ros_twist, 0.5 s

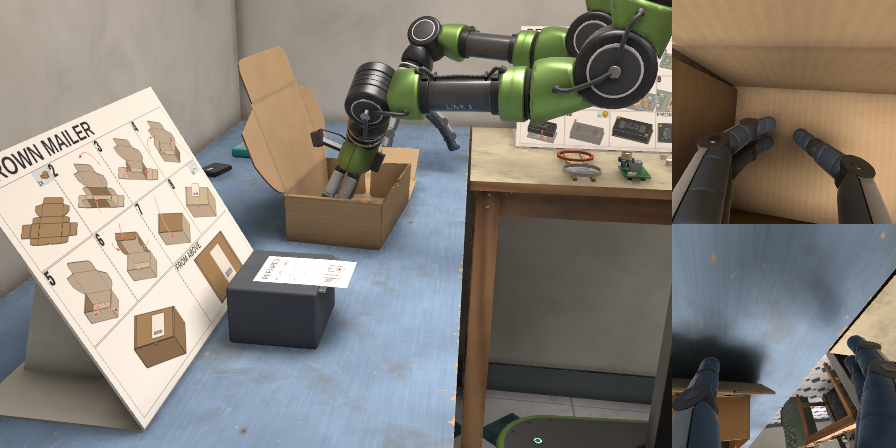R 423 -279 852, -25 31 -92, -93 -35 13, 126, tips 0 -79 144, 12 74 146, -12 74 147. L 566 53 823, 36 7 -93, -18 -97 -14, 18, tips 0 18 145, 12 -17 147, -12 -18 147. Base. Camera 432 1220 1252, 10 -93 -35, -99 -11 -1

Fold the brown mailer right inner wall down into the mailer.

right_twist: {linear: {x: 0.026, y: 0.060, z: 0.057}, angular: {x: -0.16, y: -0.31, z: 0.36}}
right_gripper: {position: 0.096}
right_thumb: {thumb_x: 0.000, thumb_y: 0.051, thumb_z: 0.014}
right_index: {index_x: 0.000, index_y: -0.035, index_z: 0.009}
right_middle: {middle_x: 0.000, middle_y: -0.033, middle_z: 0.009}
left_twist: {linear: {x: 0.000, y: 0.001, z: 0.000}, angular: {x: 0.00, y: 0.00, z: 0.00}}
left_gripper: {position: 0.042}
left_thumb: {thumb_x: 0.000, thumb_y: 0.001, thumb_z: 0.002}
left_index: {index_x: 0.000, index_y: 0.000, index_z: 0.000}
left_middle: {middle_x: 0.000, middle_y: 0.000, middle_z: 0.000}
cmd_vel: {linear: {x: 0.000, y: 0.000}, angular: {z: -0.002}}
